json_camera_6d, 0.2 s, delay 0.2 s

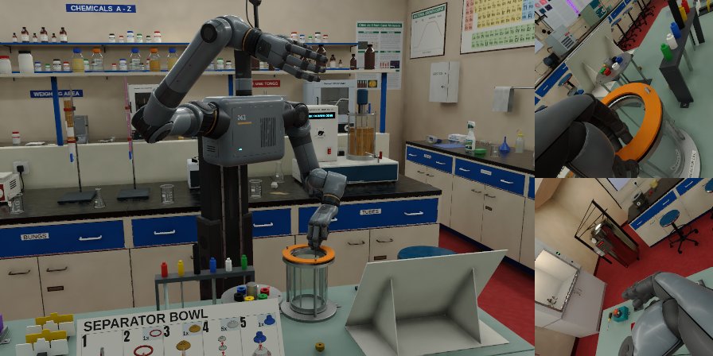R 111 -291 1119, 94 16 31, 18 52 -83, 96, tips 17 -13 122, 29 106 123, 6 107 125, -18 107 121. L 166 222 1566, -2 99 15, 49 -12 87, 19, tips 17 -29 123, 25 -65 124, 6 -64 124, -14 -43 56. Base. Camera 730, -2 -98 -20
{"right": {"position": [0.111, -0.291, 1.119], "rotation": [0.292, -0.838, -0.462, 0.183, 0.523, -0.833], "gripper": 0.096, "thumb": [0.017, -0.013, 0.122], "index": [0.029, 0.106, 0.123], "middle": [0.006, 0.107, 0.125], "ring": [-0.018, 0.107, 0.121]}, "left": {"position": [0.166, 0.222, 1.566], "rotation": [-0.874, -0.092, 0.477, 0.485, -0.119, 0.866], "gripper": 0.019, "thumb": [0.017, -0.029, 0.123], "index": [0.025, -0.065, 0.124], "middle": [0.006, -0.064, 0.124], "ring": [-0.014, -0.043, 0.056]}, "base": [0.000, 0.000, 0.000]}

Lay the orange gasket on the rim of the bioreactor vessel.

{"right": {"position": [0.111, -0.291, 1.119], "rotation": [0.292, -0.838, -0.462, 0.183, 0.523, -0.833], "gripper": 0.096, "thumb": [0.017, -0.013, 0.122], "index": [0.029, 0.106, 0.124], "middle": [0.006, 0.107, 0.125], "ring": [-0.018, 0.107, 0.121]}, "left": {"position": [0.166, 0.227, 1.566], "rotation": [-0.874, -0.091, 0.477, 0.485, -0.116, 0.867], "gripper": 0.004, "thumb": [0.018, -0.046, 0.118], "index": [0.024, -0.054, 0.121], "middle": [0.006, -0.055, 0.120], "ring": [-0.014, -0.043, 0.056]}, "base": [0.000, 0.000, 0.000]}
